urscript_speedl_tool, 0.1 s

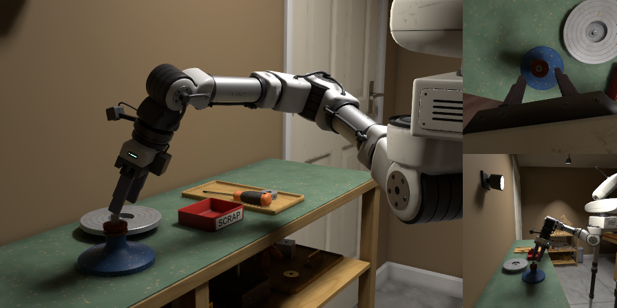R -193 286 964, -41 91 10, 24 0 97, 58. Base. Camera 405, 0 21 98, 100 1 0

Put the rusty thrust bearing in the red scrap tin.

speedl(in_tool([-0.002, 0.000, 0.090, 0.02, 0.00, -0.04]), a=5)
rq_move(120)
set_base([0.000, 0.000, 0.00])
